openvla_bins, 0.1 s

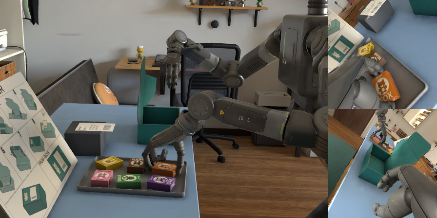R 37 -96 1631, -8 100 3, -18 2 -98, 32, tips 15 24 124, 23 70 125, 6 70 125, -10 40 66, -21 39 59. L 4 161 1113, -3 96 27, 94 12 -32, 58, tips 15 -11 125, 23 -84 126, 6 -84 125, -10 -40 64, -21 -39 58. Base. Camera 1341, 3 -96 -27

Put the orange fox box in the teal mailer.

128 128 128 128 128 128 84 128 128 128 128 128 128 128 128 128 128 128 128 128 128 128 128 120 127 128 128 128 113 128 128 128 128 128 128 128 128 128 128 128 127 128 128 128 128 128 128
